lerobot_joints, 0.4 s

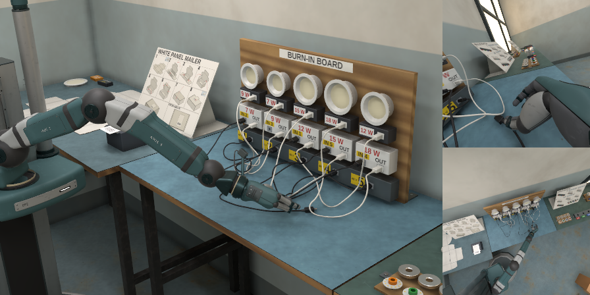R joints -30 59 68 -13 71, 765 443 44, 29 82 -50, 94 -33 0, 15, tips 15 26 124, 15 68 125, 6 44 74. Torso joints 473. Base. Camera 1656 -695 802, -66 65 -38, 72 70 -5
{"j1.pos": -29.6, "j2.pos": 59.1, "j3.pos": 67.6, "j4.pos": -13.0, "j5.pos": 70.7, "grip.pos": 16, "thumb_x.pos": 15.4, "thumb_y.pos": 25.6, "thumb_z.pos": 123.9, "index_x.pos": 15.2, "index_y.pos": 68.3, "index_z.pos": 125.1, "middle_x.pos": 6.4, "middle_y.pos": 43.6, "middle_z.pos": 74.4, "t1.pos": 473.3, "forward.pos": 0.0, "left.pos": 0.0, "turn_left.pos": 0.0}

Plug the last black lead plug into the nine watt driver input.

{"j1.pos": -31.1, "j2.pos": 64.9, "j3.pos": 60.3, "j4.pos": -10.3, "j5.pos": 69.3, "grip.pos": 16, "thumb_x.pos": 14.7, "thumb_y.pos": 25.0, "thumb_z.pos": 123.9, "index_x.pos": 15.0, "index_y.pos": 67.9, "index_z.pos": 125.0, "middle_x.pos": 6.6, "middle_y.pos": 43.4, "middle_z.pos": 74.3, "t1.pos": 473.3, "forward.pos": 0.0, "left.pos": 0.0, "turn_left.pos": 0.0}
